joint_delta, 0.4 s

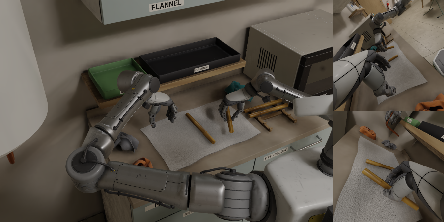R joints 60 36 -45 95 82 -66 -18, 677 -16 51, 2 11 -99, 21 97 11, 15, tips 16 37 133, 25 68 135, 7 68 135, -12 68 131. L joints 53 82 -32 115 114 -71 -26, 562 313 183, 0 0 -100, -32 95 0, 60, tips 12 -13 134, 25 -89 135, 6 -89 135, -11 -89 131. Torso joints 662. Base. Camera -419 521 996, 78 -18 -61, -23 -97 -1

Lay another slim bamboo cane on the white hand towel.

R557429488386586439330485t500518493i499490497m500495498r500497499 L500500500500500500500501t500500500i500500500m500500500r500500500
